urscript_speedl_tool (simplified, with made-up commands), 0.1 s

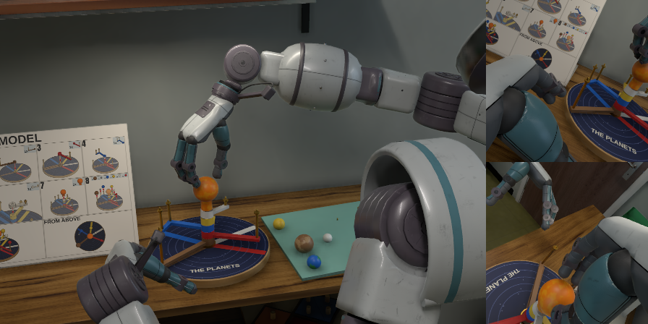R -94 557 1202, -1 100 0, -82 -1 -57, 39, tips 22 28 153, 33 88 154, 9 88 155. L -165 654 976, 52 62 59, 72 6 -69, 119, tips 21 14 152, 30 -130 154, 6 -130 154. Base. Camera 757, -1 40 92, 100 2 0

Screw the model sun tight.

right: speedl(in_tool([0.000, 0.000, 0.000, 0.00, 0.00, 0.00]), a=5)
right: rq_move(170)
right: set_thumb([0.000, 0.000, 0.000])
right: set_index([0.000, 0.000, 0.000])
right: set_middle([0.000, 0.000, 0.000])
left: speedl(in_tool([0.000, 0.000, 0.000, 0.00, 0.00, 0.00]), a=5)
left: rq_move(0)
left: set_thumb([0.000, 0.000, 0.000])
left: set_index([0.000, 0.000, 0.000])
left: set_middle([0.000, 0.000, 0.000])
set_base([0.000, 0.000, 0.00])
